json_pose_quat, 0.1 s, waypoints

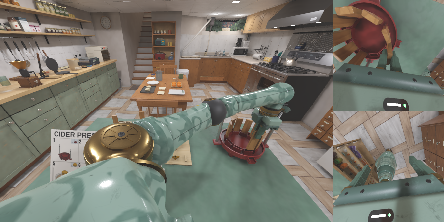R 298 -395 270, 0 1 -100, -57 -82 -1, 110. L 635 358 164, 0 0 -100, -38 -93 0, 11. Base. Head 72 31. Camera 92 85 554, 27 81 -51, 95 -31 0
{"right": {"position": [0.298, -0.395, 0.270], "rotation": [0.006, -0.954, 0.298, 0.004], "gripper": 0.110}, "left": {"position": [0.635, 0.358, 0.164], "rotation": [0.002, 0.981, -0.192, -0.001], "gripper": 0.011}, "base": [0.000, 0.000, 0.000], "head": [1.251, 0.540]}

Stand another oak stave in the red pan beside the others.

{"left": {"rotation": [-0.001, 0.980, -0.197, 0.000], "gripper": 0.000}, "head": [1.254, 0.539]}
